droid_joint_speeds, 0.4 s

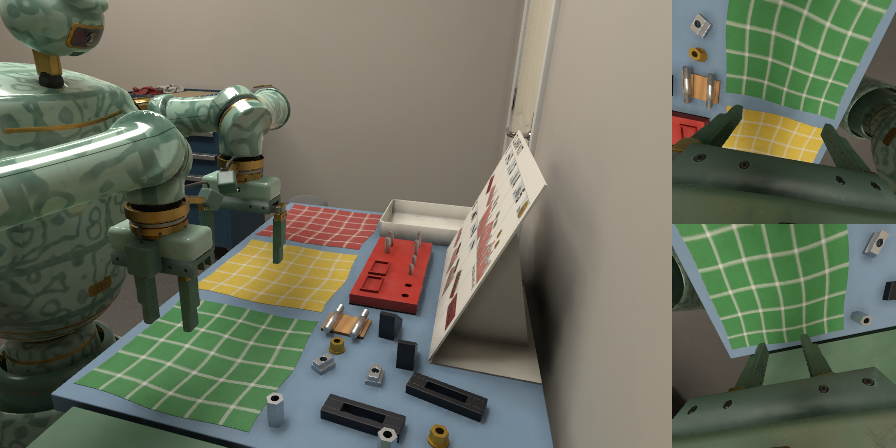R joints 108 51 -83 110 -127 121 -72, 506 -234 110, 0 0 -100, 100 1 0, 46. L joints 114 5 -89 83 136 -112 26, 510 -44 123, -2 -3 -100, -100 -2 2, 110. Torso joints 187. Base. Camera 844 -659 430, -26 90 -36, 96 29 2

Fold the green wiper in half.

[0.00, 0.00, 0.00, 0.00, 0.00, 0.00, 0.00, 0.58, 0.03, -0.07, -0.02, -0.02, 0.00, -0.03, 0.01, 0.00, 0.000, 0.000, 0.000, 0.000]
